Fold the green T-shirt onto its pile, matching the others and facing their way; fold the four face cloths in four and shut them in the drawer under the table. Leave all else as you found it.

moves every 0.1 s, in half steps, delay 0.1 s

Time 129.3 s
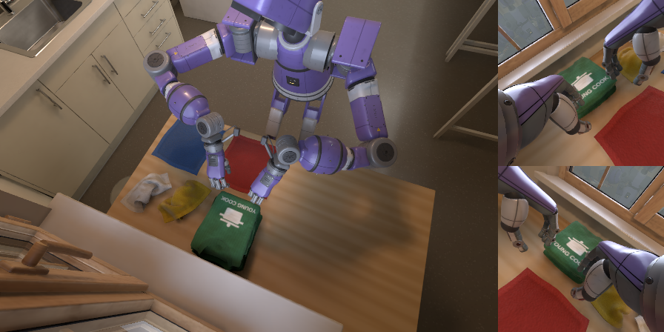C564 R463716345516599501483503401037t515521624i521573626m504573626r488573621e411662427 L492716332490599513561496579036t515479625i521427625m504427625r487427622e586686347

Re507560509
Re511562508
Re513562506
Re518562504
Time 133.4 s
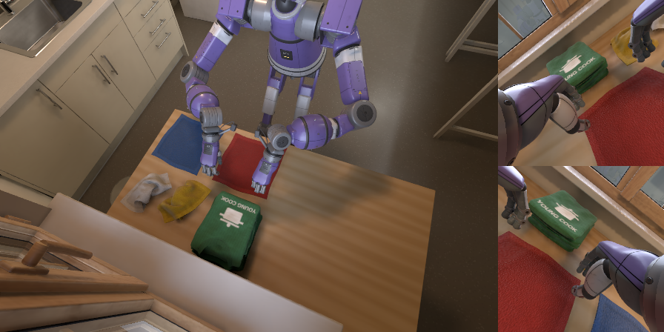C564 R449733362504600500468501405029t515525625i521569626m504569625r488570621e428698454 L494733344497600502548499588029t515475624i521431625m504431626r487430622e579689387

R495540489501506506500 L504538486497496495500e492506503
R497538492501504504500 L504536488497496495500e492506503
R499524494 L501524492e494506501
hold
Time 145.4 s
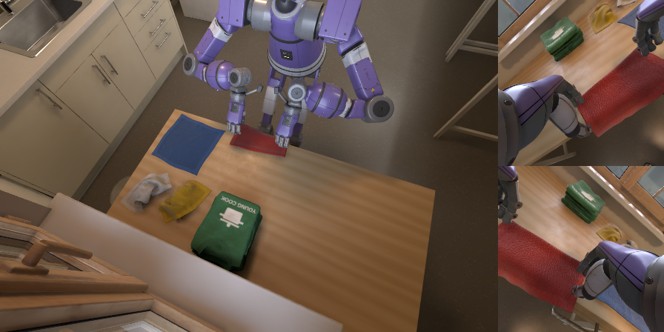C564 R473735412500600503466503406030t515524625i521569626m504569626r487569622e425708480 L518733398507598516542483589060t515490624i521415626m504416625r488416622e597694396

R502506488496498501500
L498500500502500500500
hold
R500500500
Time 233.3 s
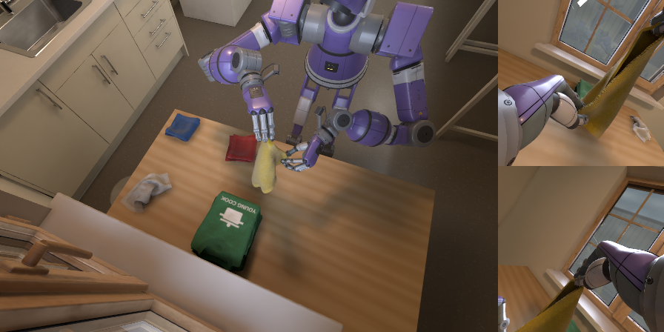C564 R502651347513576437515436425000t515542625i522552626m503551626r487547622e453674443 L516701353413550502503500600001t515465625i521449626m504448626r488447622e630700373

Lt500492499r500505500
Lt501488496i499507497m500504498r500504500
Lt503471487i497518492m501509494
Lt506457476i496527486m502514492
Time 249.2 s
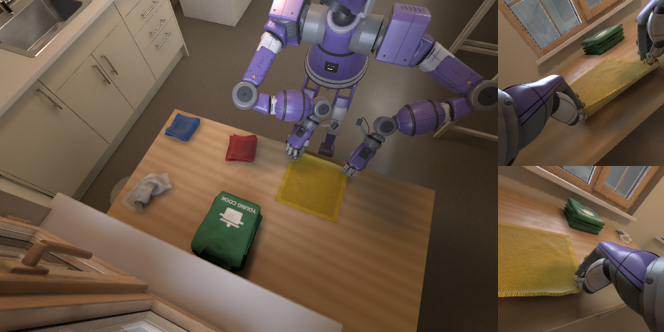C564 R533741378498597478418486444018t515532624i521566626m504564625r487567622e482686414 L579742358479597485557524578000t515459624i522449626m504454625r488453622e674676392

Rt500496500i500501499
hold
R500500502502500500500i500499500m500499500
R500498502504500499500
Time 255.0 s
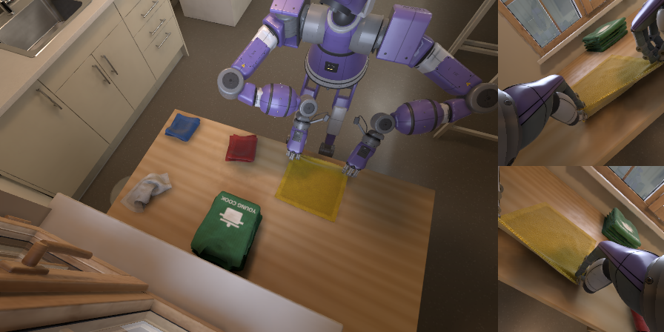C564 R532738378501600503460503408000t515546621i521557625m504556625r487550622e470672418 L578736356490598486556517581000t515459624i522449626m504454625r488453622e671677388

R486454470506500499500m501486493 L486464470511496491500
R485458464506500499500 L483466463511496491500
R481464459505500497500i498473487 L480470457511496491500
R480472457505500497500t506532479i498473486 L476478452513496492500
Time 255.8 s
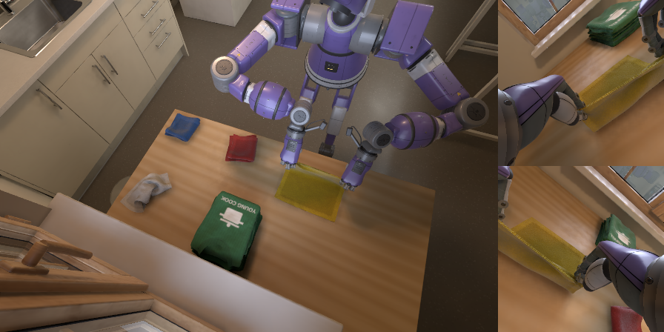C564 R524726360505599512460513409000t517550620i523557626m507554626r487549622e468661417 L569726337503600505551495586000t515458624i522449626m504454625r488453622e655680373

R479510451504500499500e509502491 L475512446513496494500
R480518453505500497500e512506489 L477518448513494494500
R480526457506500497500 L480526455511494491500
R483530463505500497500 L481530461511496491500
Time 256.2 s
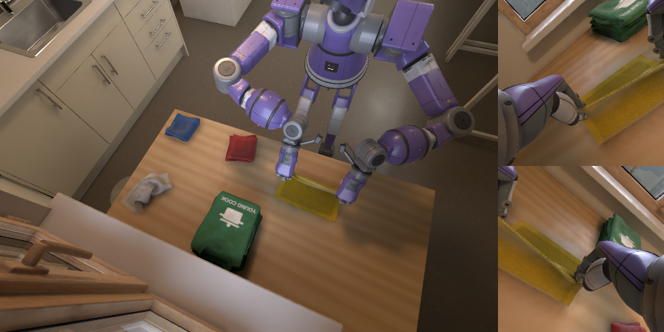C564 R519729350507598517461518410000t517550620i523556626m507554626r487549622e470662414 L565730327508599515547483587000t515458624i522449626m504454625r488453622e643683368

R486536470504500499500 L484534468511496493500
R487544474504500499500 L488538472511496493500
R492546483505500497500 L493540481513494494500
R495546489505500497500 L494542487513494494500
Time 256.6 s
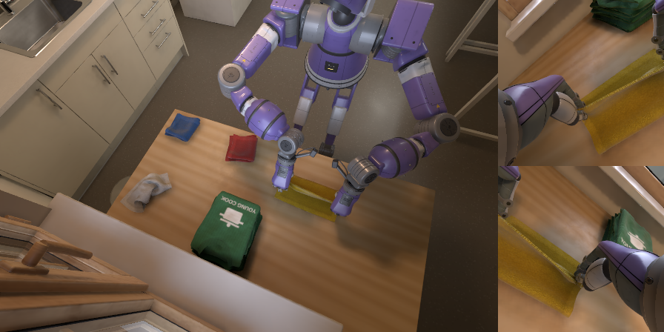C564 R517738345509597521461523411000t517549620i523556626m507554626r487549622e474667412 L562738321512596525543472586000t515458624i522449626m504454625r488453622e634685365

R499528496 L497526494
hold
R500500500500500500500
hold
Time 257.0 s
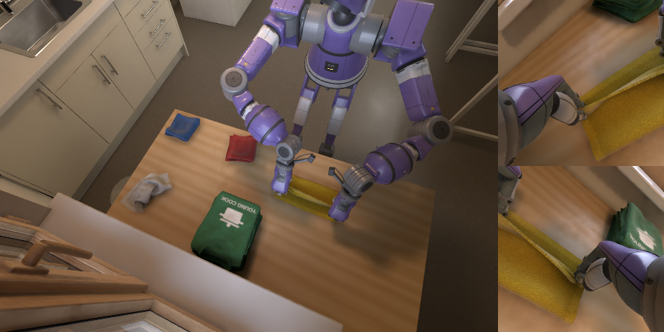C564 R517742344509597522461524411000t517549620i523556626m507554626r487549622e475669412 L562741320513595528542469586000t515458624i522449626m504454625r488453622e632686365

R500502500
hold
hold
Rt503525485i496477489m498489494r500503500 Lt505463478i496525487m501509494r500497500
Rt499501498i498496496m498505498r499513501 Lt502485492i498506496m500493499r500491500
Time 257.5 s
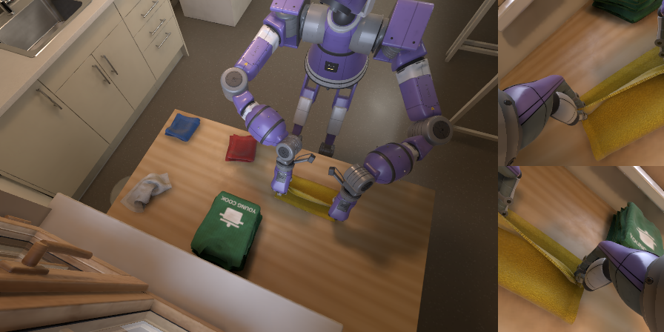C564 R517742344509597522461524411000t517549620i523556626m506554626r487549622e475669412 L562741320513595528542470586000t515458624i522449626m504454625r488452622e632686365

Rt498470504i499519500m498522500r498529501 Lt500514500i499484500m500473503r498473502
Rt498459504i499527499m499527500r500529500 Lt500526501i499477499m500472501r500474500
Rt499464503i499526500m499521501r502518499 Lt500530502i499477499m501476500
Rt500483500i499512499m499511500r502510498 Lt500516501
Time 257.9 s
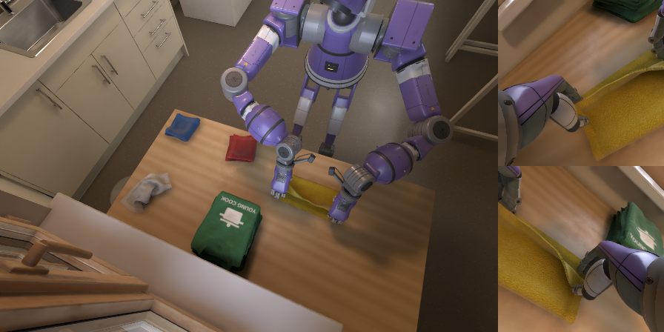C564 R517742344509597522461524411052t515514625i522581625m504580625r487580623e475669412 L562742320513595528542470586037t515479624i521427625m504426625r487425622e632686365

Ri499503500 Lt500504500i500496500m500496500
Rm500502500 Li500501500m499500500r500499500
hold
Lt500499500i500501500m500501500
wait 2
R500498500498500502500 L500500500498500502500
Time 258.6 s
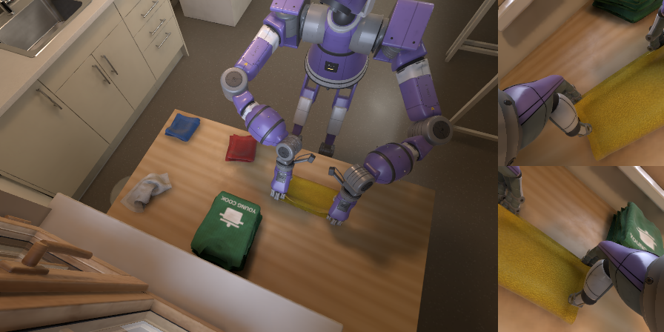C564 R517742344509597522461524411060t515509624i521584625m504584625r488585621e475669412 L562741320513595528542470586044t515483624i521423625m504423625r487423622e632686365

R500498500494500503500 L500498500491500505500
R500498500489500505500 L500498498485500506500
R499496496487500504500e496494501 L499496496485500506500
R497494494487500504500 L497494494485500508500
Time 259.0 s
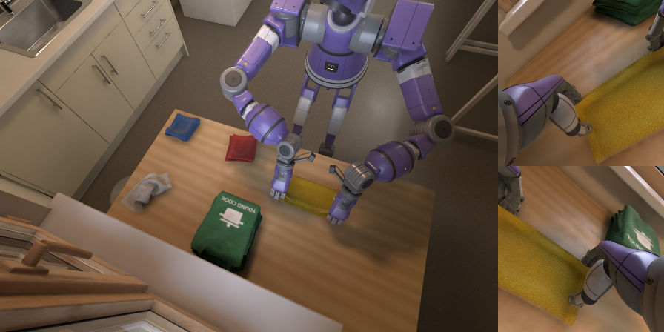C564 R517742344507598516461518410060t515509624i521584625m504584625r488585621e474669413 L562741320510597520543477588044t515483624i521423625m504423625r487423622e635687366

R497492492489500507500 L497494492485500508500
R495492489489500507500 L497494492485500508500
R496490487487500504500 L493490489485500508500e512496502
R494488487487500504500 L494486487485500506500
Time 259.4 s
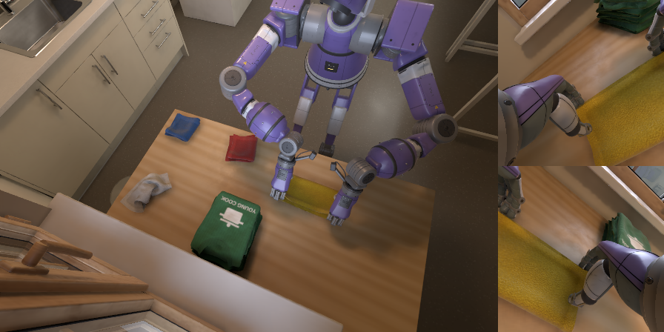C564 R515740341503600507460508409060t515509624i521584625m504584625r488585621e473668413 L561740318504600509543490589044t515483624i521423625m504423625r487423622e638687368

R492486487489500507500 L494484487487500506500
R492482485491500505500 L494482487489500507500
R493478481 L490478483
R491472481 L491472481
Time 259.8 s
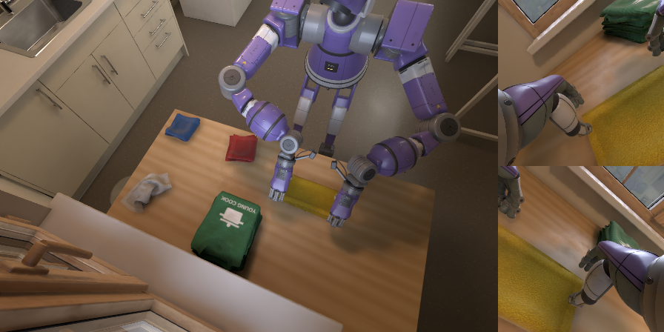C564 R514736338500600500460500408060t515509624i521584625m504584625r488585621e473667413 L559736314500600500544500590044t515483624i521423625m504423625r487423622e638686367

R492466483 L490468483
R492462485 L492464485
R494464485e501474494 L494464485
R496472487 L495472489
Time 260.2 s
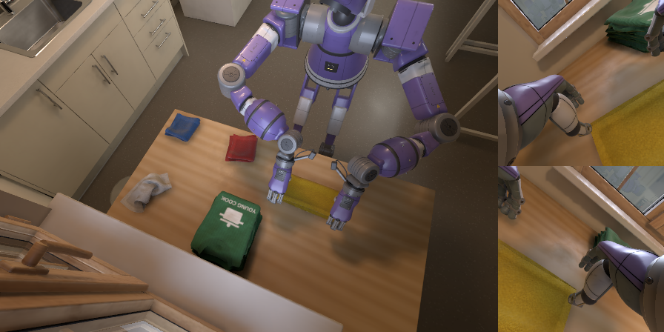C564 R512729334500600500460500408060t515509624i521584625m504584625r488585621e473663412 L557729310500600500544500590044t515483624i521423625m504423625r487423622e636684365

L497488495
hold
R500500500
hold
R493494507t500506500i500495500m500495500r500495500 L502500502500508500500
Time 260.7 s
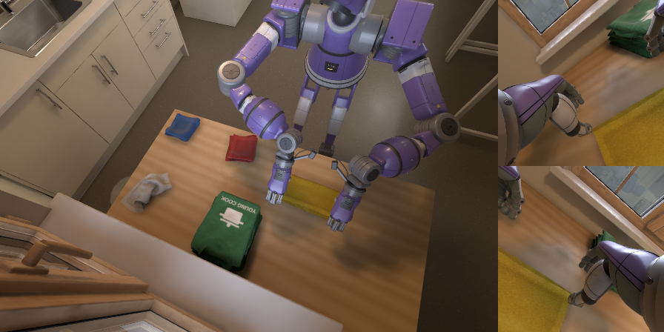C564 R512726333500600500460500408060t515509624i521584625m504584625r488585621e473662412 L556726309500600500544500590044t515483624i521423625m504423625r487423622e635683365

R483486522498498500500 L505502509498522502500
R473478533498498502500t500505500i500495500m500495500r500495500 L508504513497532504500
R471476536498498502500t500504500i500495500m500495500r500495500 L510504516497536504500
R471476534498496502500t500504500i500495500m500495500r500495500 L510504516500538502500
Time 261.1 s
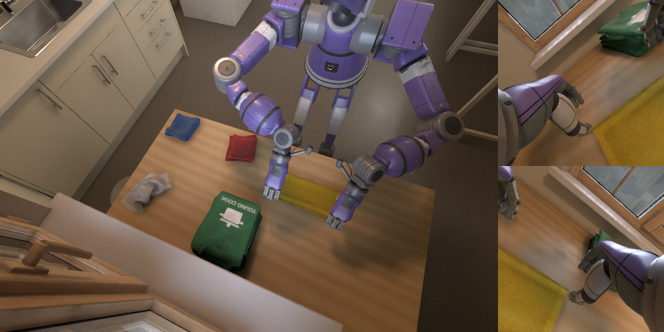C564 R508723338499600498461498408049t515514624i521579625m504579625r488579621e467660418 L557727311498600499559502581044t515483624i521423625m504423625r487423622e641682366

R471478534498496500500t500504500 L508504513500538502500
R471478534498498500500t500504500i500498500e468482538 L508504513497536504500
R473478535498498502500t500514498i500492499m500496499 L508506515497536504500
R473478535498496502500t500502500i500498500m500499500 L510506516500536502500
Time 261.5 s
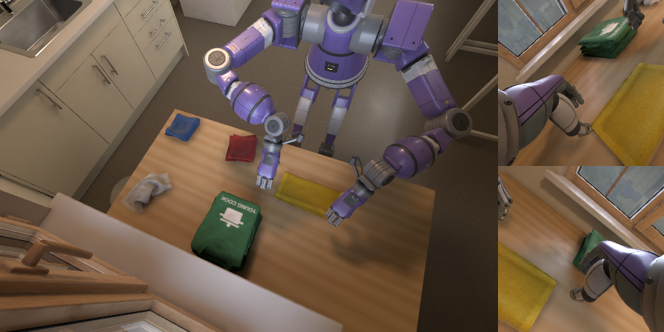C564 R502718344499600497463496407041t516519624i521574625m504574625r488575621e461657424 L559728314496600498577504564044t515483624i521423625m504423625r487423622e644681368

R471478534t500497500i500502500m500501500 L510506514500536502500
R471478534498498500500 L508502513498536502500e510492501
R471478534498498502500 L508504513498536502500e506492501
R473478535498498502500 L508504513499536504500
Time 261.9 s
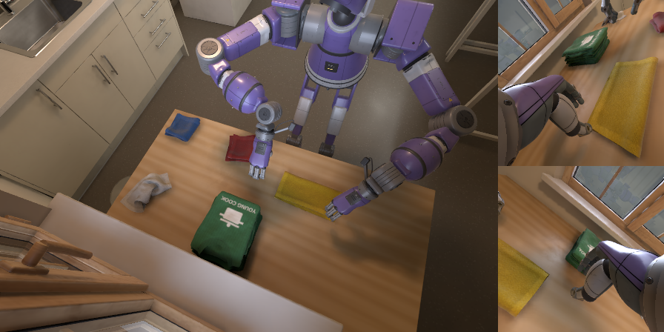C564 R495713353498600494465494406039t515520624i521574625m504574625r488575621e454654436 L561729318494600498592506538044t515483624i521423625m504423625r487423622e647680369

R471476534498496502500 L508504513499536504500
R471478534 L508506515498536502500
R473478533498498500500 L508504515498536502500
R475482533498498500500 L508510515500536502500
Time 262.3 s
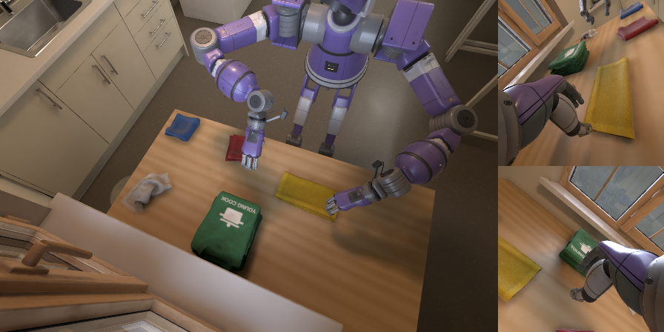C564 R489708360497600492467492406040t515519624i521574625m504574625r488575621e449652446 L563730321491600499599509511044t515483624i521423625m504423625r487423622e647681369

R477488533500496500500 L506518515500538502500
R479492533 L504524513500538502500
R481492534500498500500e493490539 L504526515499538504500
R481492532500496500500 L504526515500538502500
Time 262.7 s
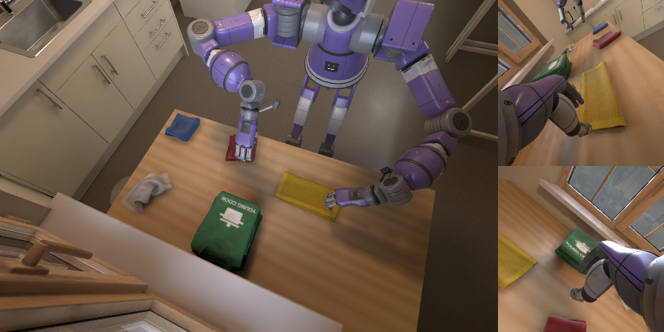C564 R484705367497600492469491405040t515519624i521574625m504574625r488575621e447651456 L564734324489599502598511483044t515483624i521423625m504423625r487423622e643684368

R481492532 L504526515502540502500
R486494526 L503518510502530502500
R492498513 L501510506500514502500
hold
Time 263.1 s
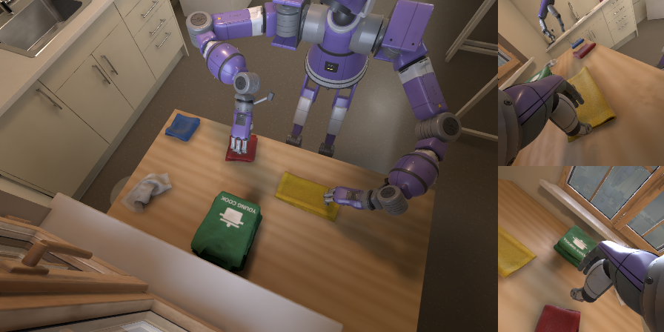C564 R481704373497600491471491405040t515519624i521574625m504574625r488575621e445651463 L564738327488599505591513460044t515483624i521423625m504423625r487423622e638686367

hold
L500500498500500498500
R500500500
hold
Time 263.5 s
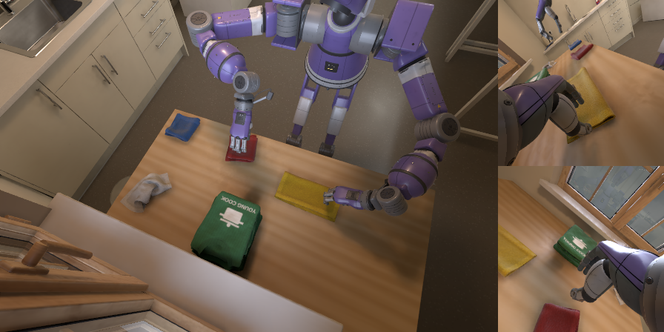C564 R481704373497600492471491405040t515519624i521574625m504574625r488575621e446651463 L565738327488599505591513460044t515483624i521423625m504423625r487423622e637686367

L500504500
L500514500
L500522500
L500522498
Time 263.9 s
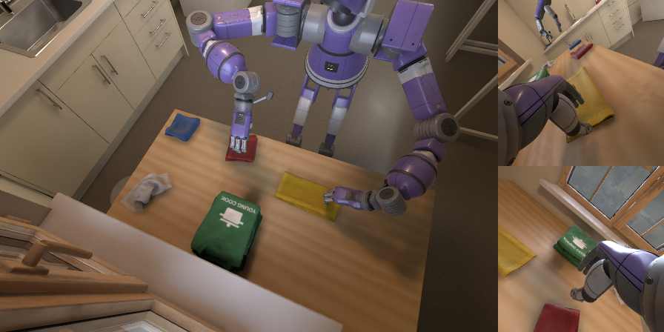C564 R481704373497600492471491405040t515519624i521574625m504574625r488575621e446651463 L565740327489599505591512460044t515483624i521423625m504423625r487423622e637687367

L502522498
L502520498
L500516500
L500508500
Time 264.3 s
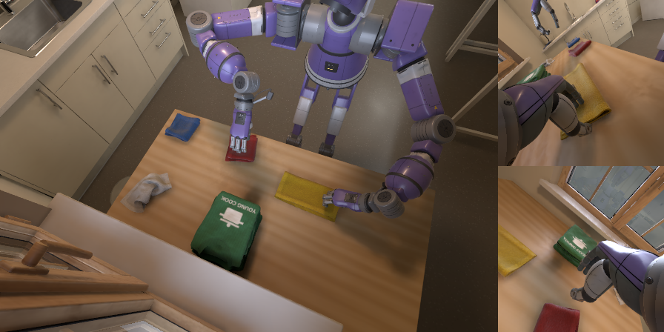C564 R481704373497600492471491405040t515519624i521574625m504574625r488575621e446651463 L565745327489599505591513460044t515483624i521423625m504423625r487423622e635688367

hold
hold
L498504502502500502500t500495500i500505500m500505500r500505500
L496504501501500504500e500498500
L495506503503500506500i500505500m500505500r500505500
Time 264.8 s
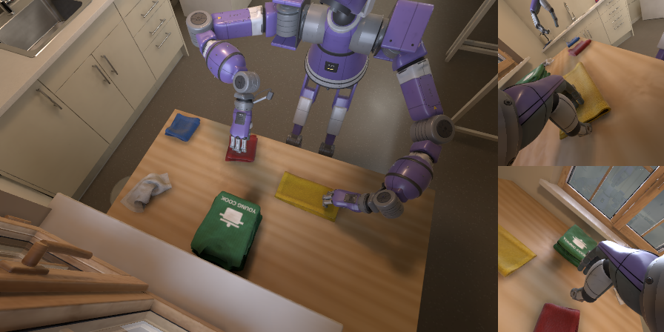C564 R481704373497600492471491405040t515519624i521574625m504574625r488575621e446651463 L565745327488599505591513460041t515482625i521426625m504426625r487426622e635688367

L495506503t500495500i500505500m500505500r500505500
L494506503503500505500i500505500m500505500r500505500
L494508503503500506500t500495500i500505500m500505500r500505500
L494508503503500506500t500494500i500505500m500505500r500505500
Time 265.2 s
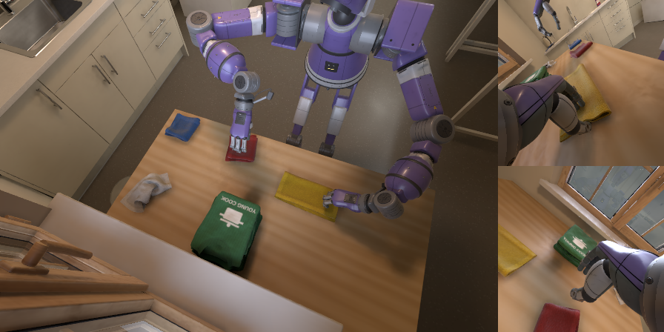C564 R481704373497600492471491405040t515519624i521574625m504574625r488575621e446651463 L564745327485599507590517460031t515479625i521432625m504432625r487432622e635689367

L493508505503500506500i500505500m500505500r500505500
L493508505503500506500t500494500i500505500m500505500r500505500
L493510505503500506500t500494500i500505500m500505500r500505500
L493510505503500506500t500493500i500505500m500505500r500505500
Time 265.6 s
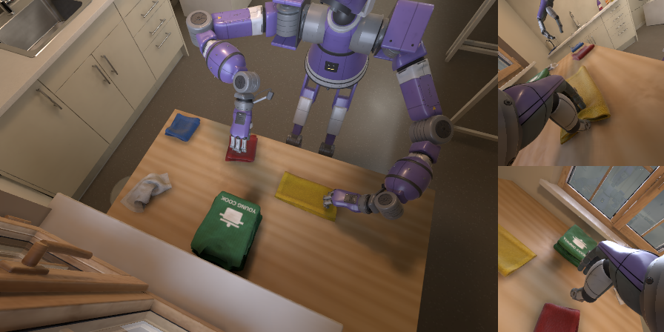C564 R481704373497600492471491405040t515519624i521574625m504574625r488575621e446651463 L563745327481598508589521461021t515474625i521438626m504438625r487439622e635690368

L493510505503500506500t500493500i500506500m500505500r500505500
L493510505t500493500i500506500m500506500r500505500
L493510505503502505500t500492499i500507499m500506499r500506500
Lt500492499i500507499m500506499r500506500
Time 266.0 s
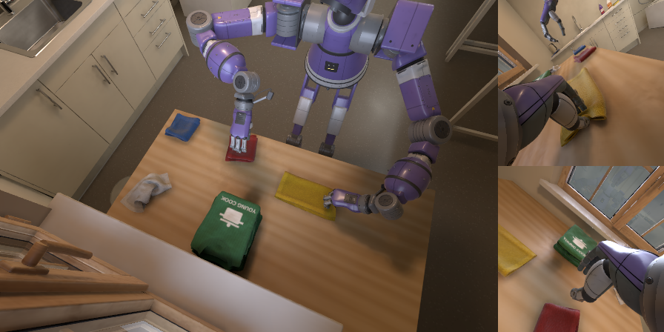C564 R481704373497600492471491405040t515519624i521574625m504574625r488575621e446651463 L562745328477597509589524461010t515469625i521443626m504444626r487445622e634690368

L497510504502500502500t499496499i500507499m500506499r500506500
Li500503499m500506500r500505500
Lt499496499m500506499
Lt500494499i500504499m500502499
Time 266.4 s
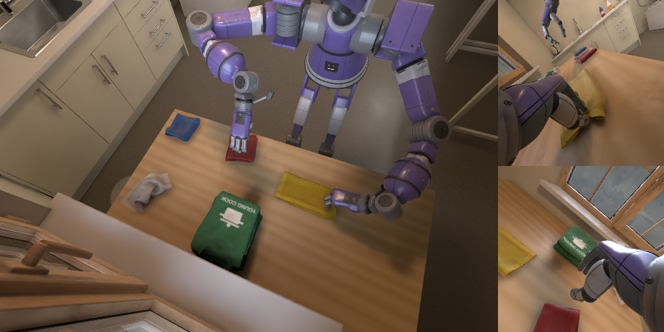C564 R481704373497600491471491405040t515519624i521574625m504574625r488575621e446651463 L561744328476597510588526461008t516469625i521446626m504447626r487451622e634691368

Lt501477492i499514495m501506496
Lt504461483i498523490m501511494
Lt505454474i497528485m501514492
Lt505455474
